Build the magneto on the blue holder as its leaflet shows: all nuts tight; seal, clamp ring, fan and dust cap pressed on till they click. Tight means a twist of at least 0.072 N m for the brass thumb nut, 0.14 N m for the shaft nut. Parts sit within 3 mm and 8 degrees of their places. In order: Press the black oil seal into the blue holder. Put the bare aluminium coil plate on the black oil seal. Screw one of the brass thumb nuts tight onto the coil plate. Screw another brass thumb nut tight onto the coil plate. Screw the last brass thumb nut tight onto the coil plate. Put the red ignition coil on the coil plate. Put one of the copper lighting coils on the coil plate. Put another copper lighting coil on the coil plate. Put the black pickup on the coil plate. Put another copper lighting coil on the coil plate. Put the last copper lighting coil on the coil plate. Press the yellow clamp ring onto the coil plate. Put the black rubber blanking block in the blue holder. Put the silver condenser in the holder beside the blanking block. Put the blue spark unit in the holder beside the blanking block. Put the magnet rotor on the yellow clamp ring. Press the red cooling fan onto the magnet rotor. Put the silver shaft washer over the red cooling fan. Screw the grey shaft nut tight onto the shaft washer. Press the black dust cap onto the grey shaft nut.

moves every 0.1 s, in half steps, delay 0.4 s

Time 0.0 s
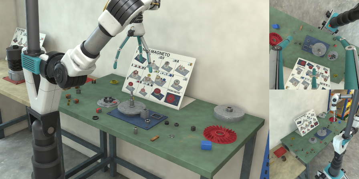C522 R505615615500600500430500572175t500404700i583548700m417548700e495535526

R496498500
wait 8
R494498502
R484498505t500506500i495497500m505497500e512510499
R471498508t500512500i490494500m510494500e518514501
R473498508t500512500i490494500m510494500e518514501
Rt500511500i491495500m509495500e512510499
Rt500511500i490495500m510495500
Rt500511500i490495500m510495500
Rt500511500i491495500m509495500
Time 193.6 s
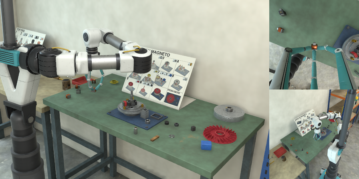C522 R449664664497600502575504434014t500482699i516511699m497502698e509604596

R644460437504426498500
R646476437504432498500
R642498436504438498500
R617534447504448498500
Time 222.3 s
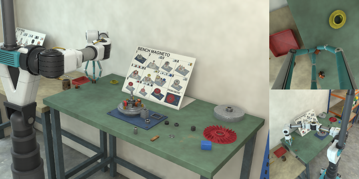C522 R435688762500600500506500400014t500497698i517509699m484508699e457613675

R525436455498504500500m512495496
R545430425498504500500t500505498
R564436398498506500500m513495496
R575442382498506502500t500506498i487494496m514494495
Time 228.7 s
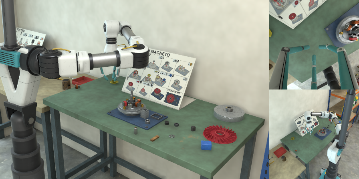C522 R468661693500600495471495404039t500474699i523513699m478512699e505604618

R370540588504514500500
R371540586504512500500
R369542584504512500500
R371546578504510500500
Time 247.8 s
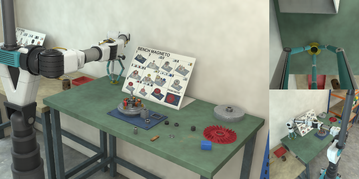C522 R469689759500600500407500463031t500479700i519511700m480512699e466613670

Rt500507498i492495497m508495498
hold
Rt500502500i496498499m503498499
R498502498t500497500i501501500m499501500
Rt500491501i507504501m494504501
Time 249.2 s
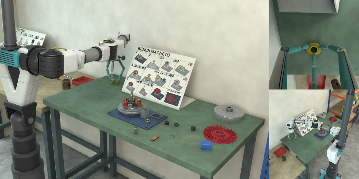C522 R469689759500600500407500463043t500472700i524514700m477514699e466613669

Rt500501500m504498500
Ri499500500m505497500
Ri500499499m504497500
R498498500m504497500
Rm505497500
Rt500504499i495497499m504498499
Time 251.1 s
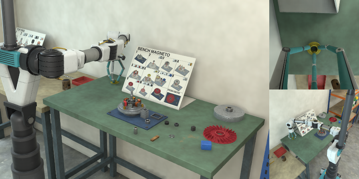C522 R469689759500600500407500462030t500477699i519511698m484510699e466613670

R511396388t500504500i496497500m504498500
R513418387t500499502i502501503m498501503
R507452422t500499502i502501503m498501503
Rt500500502i501501503m499501503
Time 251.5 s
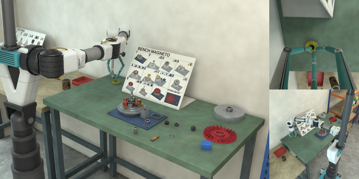C522 R470678754501600500407501462014t500483697i512507697m492505696e474608664

Rt500503501i497498501m503499501
Rt500504500i496498500m504498500
Rt500505500i495497500m505497500
Rt500505500i495497500m504497500
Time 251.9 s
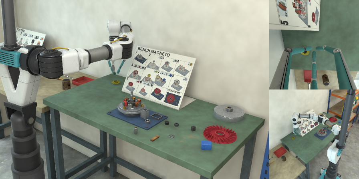C522 R472668739501600501407501462014t500483699i512507699m491505699e486604652

Rt500504500i495497500m503498500
R496494502t500497500i504503499m493505499
R491484511t500491500i510506499m488508499
R484484527t500485500i515509499m484510499
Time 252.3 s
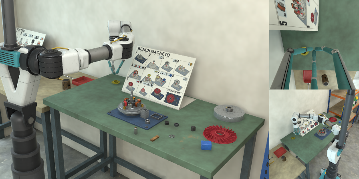C522 R472668739500600500407500463002t500490699i507504700m496502700e486604652

R479508549t500483500i516509500m483509500
R480542567t500483500i516509500m484509500
R495572580t500483500i516509500m484509500
R511584581t500488500
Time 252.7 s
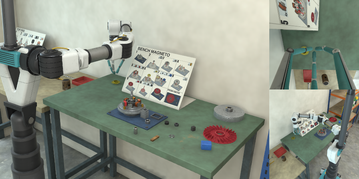C522 R471667741500600500407500462022t500482699i515509699m485509699e485603653

R518582563
R515570543
R509544521
hold
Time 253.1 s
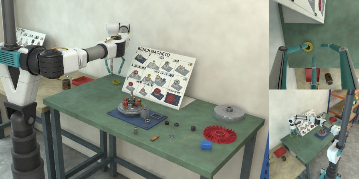C522 R469674752499600499407499462062t500462699i532518699m468518699e477606661

hold
hold
R496510498
R494522498
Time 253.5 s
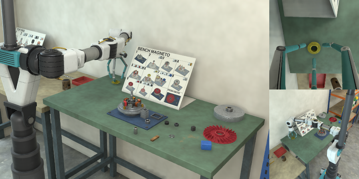C522 R472686759500600499407499462069t500458699i536520699m464520699e466611670

R494530496
R494528498
R496518498
hold
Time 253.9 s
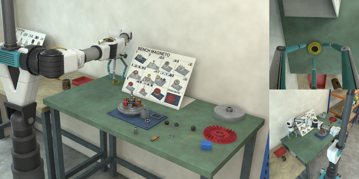C522 R472687759500600500407500462070t500458699i536520699m464520699e466611670

hold
hold
Rt500503500i498499500m502499500
Rt500505500i496498500m504498500
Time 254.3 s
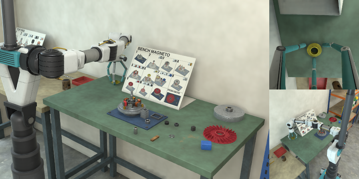C522 R472691759500600500407500462070t500458699i536520699m464520699e466614670

Rt500505500
Rt500505500i496498500m504498500
Rt500505500i496498500m504498500
Rt500505500i496498500
Rt500505500i496498500m504498500
Rt500501500i496498500m504498500
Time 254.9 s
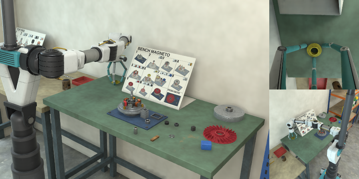C522 R472692759500600500407500463062t500463699i533519699m467519699e466614670

Rt500501500i499499500m500499500
Rt500505499i494496499m506496499
Rt500510497i489493497m511494497
Rt500512497i485492497m514492497
Ri486492496
hold
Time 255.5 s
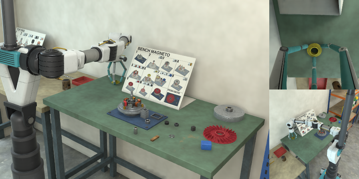C522 R472691759500600500407500462054t500468700i529517700m471517699e466614670

hold
R496464494500498500500
R493432486500494500500
R487410455500492500500
R479412419500490500500
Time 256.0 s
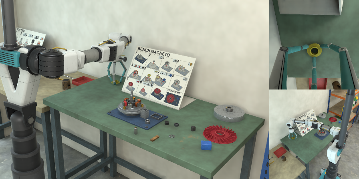C522 R472692759500600500407500462051t500470699i528517699m472517699e466614670

R475428382500488500500
R472438362500486500500
R471448350498484502500
R475450346498482502500
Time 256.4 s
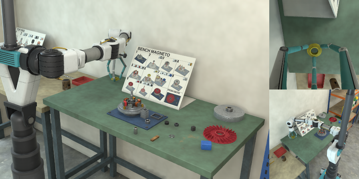C522 R471683757500600500408500460051t500470699i528517699m472517699e470610667

R487452345498482502500
R497452346498482502500m514492496
R509452346496482502500
R519454347496480502500
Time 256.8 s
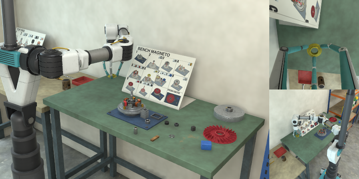C522 R467671733501600501412501452051t500470699i528517699m472517699e492606644

R531458348496480502500
R541458350498480502500
R551460353498480500500
R561460357498482500500
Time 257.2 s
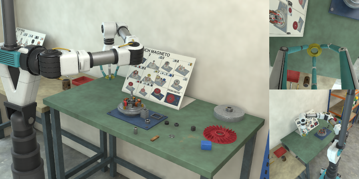C522 R467664710501600502417501444051t500470699i528517699m472517699e501605628

R570464364496482500500
R578468368496484500500
R588476375498484500500
R591484381498486500500
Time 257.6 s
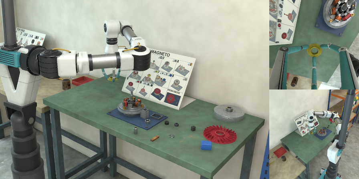C522 R475657682500600501425501434051t500470699i528517699m472517699e509603598

R582500399498486500500
R565520422498488500500
R539542454
R517560479
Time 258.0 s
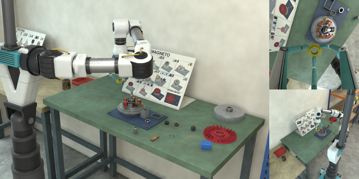C522 R487653662500600501431501427051t500470699i528517699m472517699e509603579

R502570494
R498572500
R496550500
R498524500
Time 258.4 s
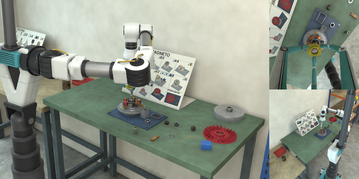C522 R500655647500600500437500423051t500470699i528517699m472517699e505605561

hold
hold
hold
hold
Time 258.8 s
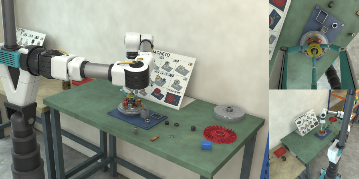C522 R500668646500600500437500422051t500470699i528517699m472517699e504607559

hold
R496496502
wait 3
R498502500
R498506500
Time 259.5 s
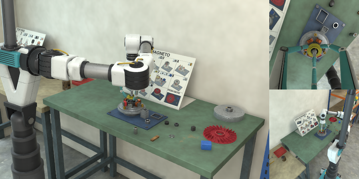C522 R500668647500600500437500422051t500470699i528517699m472517699e504607559

R498512498
R496514498
R496514498
R496510500
hold
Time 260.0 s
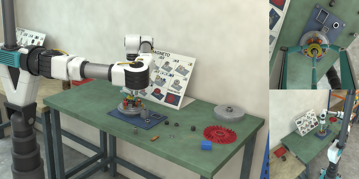C522 R500669647500600500437500422051t500470699i528517699m472517699e504607559

R498500500
hold
hold
Rt500505500i493496499m507496499
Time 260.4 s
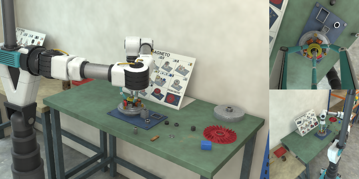C522 R500672647500600500437500422051t500470699i528517699m472517699e504607558

Rt500499500i500500501m501500500
Ri501500500m499500500
Rt500499499i502501500m498501500
Rt500499500i503501500m498501500
Rt500498500i504502500m498502500
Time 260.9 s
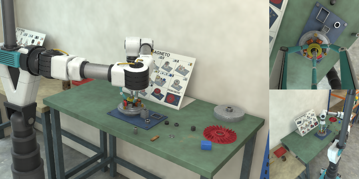C522 R500672647500600500437500422052t500468699i528517699m472517699e504607558

Rt500494500i506503500m495503500
Ri508504501m496502501
Rt500496500i509504501m498501501
Ri510504502
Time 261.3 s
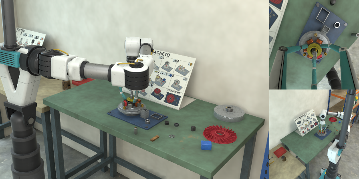C522 R500672647500600500437500422055t500466699i529517699m469518699e504607559

Ri506502501
Ri498499500
hold
Ri496498500
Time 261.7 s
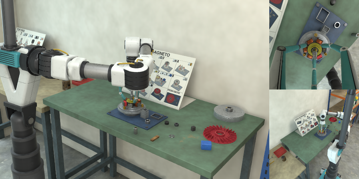C522 R500672647500600500437500423066t500461699i535520699m466520699e504607559

R496494500i498499500
R496488500
R496486500
hold
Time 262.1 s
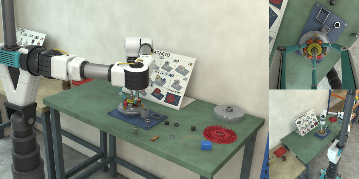C522 R501672647500600500437500422066t500461699i535520700m466520700e504607558

hold
hold
R496504498t500502501i497499500m502498500
R494508498t500504501i495498500m504497500
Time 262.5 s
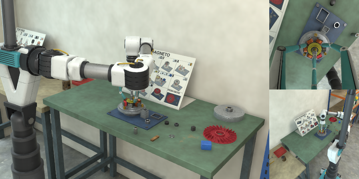C522 R500671647500600500437500422065t500461699i534519700m466520700e504607558

R494508498t500505500i495497500m504497500
Rt500505500i495497500m505498500
Rt500506500i495497500m505498500
R498498500t500505500i495497500m505497500
Rt500505500i495497500m504497500
